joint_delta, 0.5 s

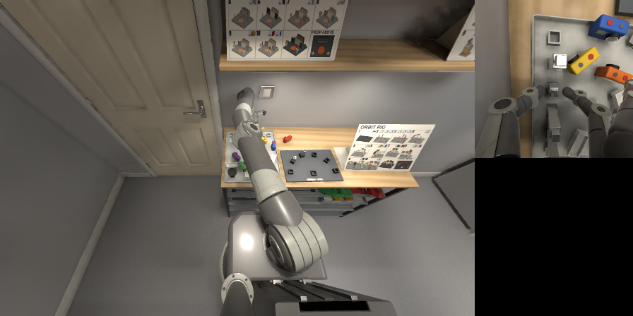R joints -22 89 -59 34 20 93 149, 789 29 50, -10 -24 -97, -100 2 9, 32, tips 0 -29 176, 30 124 157, 0 26 178, -30 124 157. Torso joints 880. Base. Camera 10 156 896, 55 -1 -84, -1 -100 0

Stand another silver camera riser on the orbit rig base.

R500499501503501498499481t500506498i500498502m500491497r500498501 B500500500
